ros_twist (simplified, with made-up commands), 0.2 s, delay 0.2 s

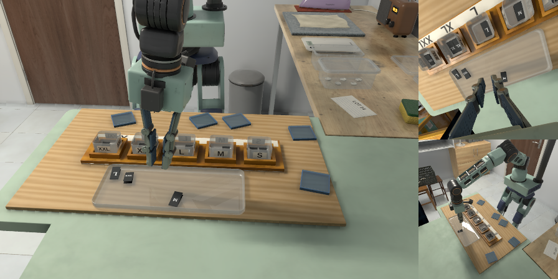R 649 23 98, -2 -11 -99, 22 97 -11, 18. Base. Camera 1174 122 492, -83 0 -56, 0 100 0

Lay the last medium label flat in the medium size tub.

twist: {linear: {x: 0.021, y: 0.023, z: -0.067}, angular: {x: 0.13, y: 0.00, z: -0.05}}
gripper: {position: 0.018}
cmd_vel: {linear: {x: 0.000, y: 0.000}, angular: {z: 0.00}}
